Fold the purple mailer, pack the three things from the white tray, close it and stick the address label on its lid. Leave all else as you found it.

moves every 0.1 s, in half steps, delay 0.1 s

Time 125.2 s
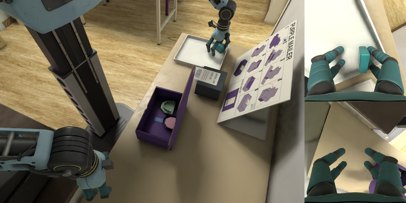C556 R460638282500600500485500599044t519470631i519530631m481530631r481470631e389554282 L579676456501600500585500552052t519535632i519466631m481466631r481534631e523571476

L497412502
L497430502
L497452499
L497474499
hold
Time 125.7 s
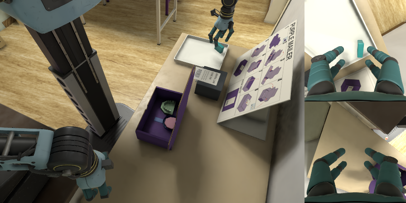C556 R460638282500600500485500599044t519470631i519530631m481530631r481470631e389554282 L579662456501600500585499552052t519535632i519466631m481466631r481534631e522563483

L498494501
hold
hold
hold
L508516507t500495500i500505500m500505500r500495500
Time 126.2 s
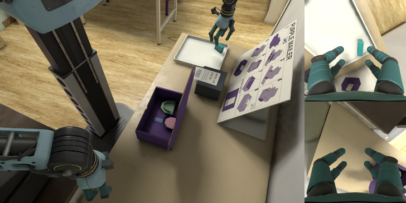C556 R460638282500600500485500599044t519470631i519530631m481530631r481470631e389554282 L579661456501600500585500552052t519535632i519466631m481466631r481534631e522562483

L518534513500502500500
L519548514t500495500i500505500m500505500r500495500
L515552510t500494500i500505500m500505500r500495500
L506548506i500505500m500505500r500495500
L502542503502500499500t500496499i500506499m500506499r500494499
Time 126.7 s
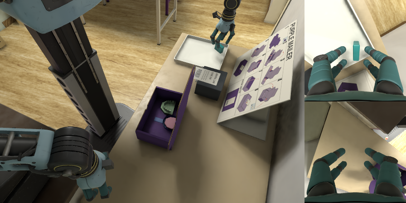C556 R460638282500600500485500599044t519470631i519530631m481530631r481470631e389554282 L583670458500600499586500552038t519527632i519472631m481472631r481528631e523569477

L499532503i500502500m500503500r500497500
L498526501i500501500m500501500r500499500
hold
L498508501
hold
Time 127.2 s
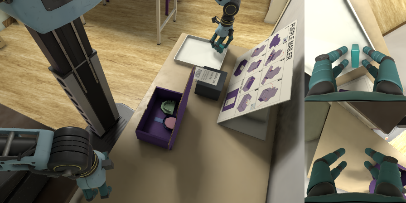C556 R460638282500600500485500599044t519470631i519530631m481530631r481470631e389554282 L583675458500600500586500552033t519525631i519475631m481475631r481525631e523573473

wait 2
Lt500496500i500505500m500505500r500495500
hold
Lt500496500i500505500m500505500
Lt500496500i500505500m500505500r500495500
Lt500496500i500505500m500505500r500495500
